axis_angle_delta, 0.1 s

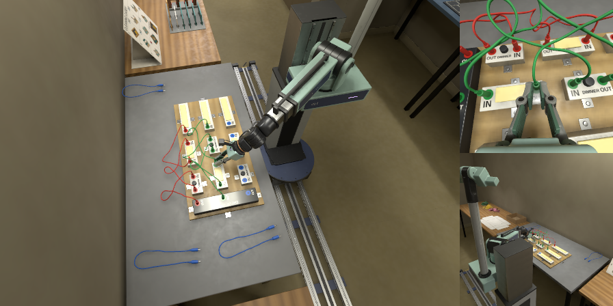R 309 -587 74, -7 -70 -71, -100 10 0, 12. Base. Camera 881 -663 1096, -50 12 -86, 22 98 0

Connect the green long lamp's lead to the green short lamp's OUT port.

position: 0.0 0.0 -0.4; rotation: 0.86 -0.51 -0.08 0.2; gripper: 0.0
base: 0.0 0.0 0.0
